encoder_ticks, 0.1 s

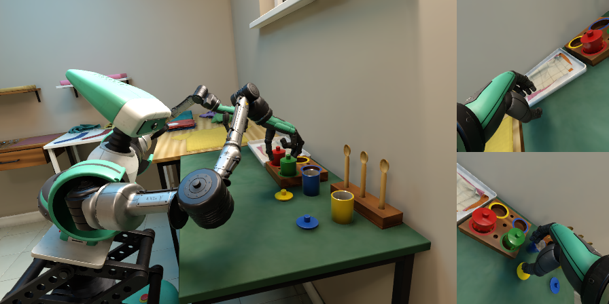R joints 121 31 -63 93 62 -98 53, 657 -83 901, 1 1 -100, 100 1 1, 56, tips 15 11 124, 23 82 125, 6 83 125, -10 40 66, -22 39 60. L joints 125 77 -68 120 76 -78 40, 587 284 902, 18 -1 -98, -98 5 -18, 41, tips 14 -19 124, 21 -75 125, 4 -75 126, -13 -75 122, -28 -77 109. Torso joints 32. Base. Camera 397 -838 1189, 12 94 -31, 98 -16 -11
3420,2395,1334,3109,2750,931,2654,56,15,11,124,23,82,125,6,83,125,-10,40,66,-22,39,60,3476,2929,1273,3412,2914,1156,2502,41,14,-19,124,21,-75,125,4,-75,126,-13,-75,122,-28,-77,109,32,0,0,2048

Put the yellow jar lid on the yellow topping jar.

3402,2467,1337,3183,2773,934,2661,52,15,12,124,23,81,125,6,82,125,-10,40,66,-21,39,59,3475,2929,1272,3412,2912,1157,2502,41,15,-19,124,21,-75,125,4,-74,126,-13,-75,122,-28,-76,109,33,0,0,2048
